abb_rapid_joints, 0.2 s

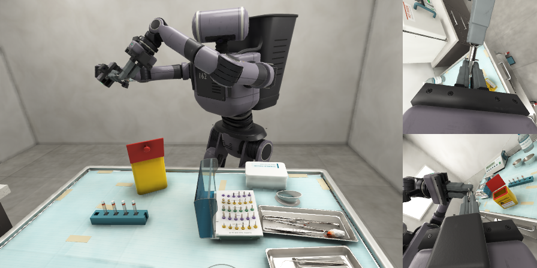R joints 90 29 -79 64 -13 57 141, 562 -23 343, -2 100 -3, 78 0 -62, 3. L joints 100 18 -65 88 -116 89 -27, 558 41 343, 66 -23 -71, -74 -4 -68, 11. Torso joints 376. Camera 820 861 435, -53 -76 -37, -80 60 -7
T_ROB_R: MoveAbsJ [90.2,28.5,-79.1,63.6,-13.1,57.3,141.4], vmax, fine, tool0;
T_ROB_R: g_MoveTo 3.2;
T_ROB_L: MoveAbsJ [99.9,18.4,-65.3,88.4,-115.6,88.5,-26.9], vmax, fine, tool0;
T_ROB_L: g_MoveTo 10.9;
Set_torso [376.4];

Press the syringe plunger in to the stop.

T_ROB_R: MoveAbsJ [90.1,29.2,-79.0,63.9,-12.9,58.2,141.4], vmax, fine, tool0;
T_ROB_R: g_MoveTo 28.2;
T_ROB_L: MoveAbsJ [99.8,17.8,-65.3,88.4,-115.4,87.7,-26.9], vmax, fine, tool0;
T_ROB_L: g_MoveTo 0.0;
